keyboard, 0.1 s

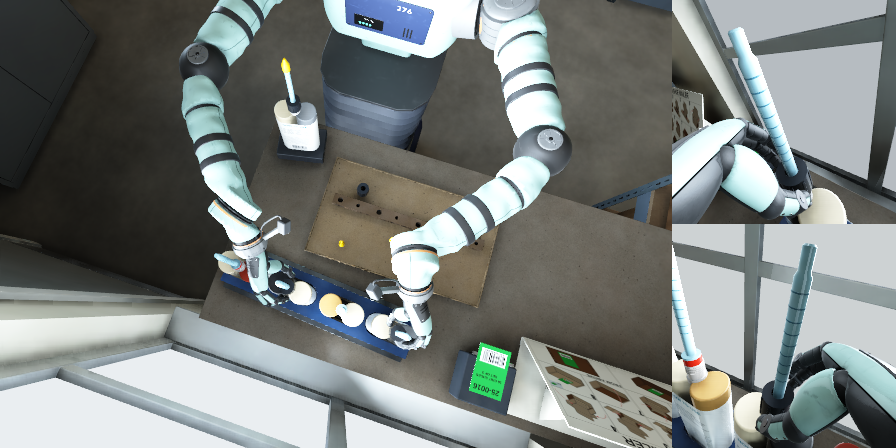R -104 812 43, 55 82 -17, -31 0 -95, 35, tips 13 15 104, 18 63 105, 3 63 105. L 123 811 -48, -35 88 -31, -66 0 75, 35, tips 12 -16 104, 18 -64 105, 3 -63 105. Base. Camera 1061, 0 98 21, 100 0 0

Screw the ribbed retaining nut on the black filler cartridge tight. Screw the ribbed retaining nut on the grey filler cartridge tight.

L> a1 f1
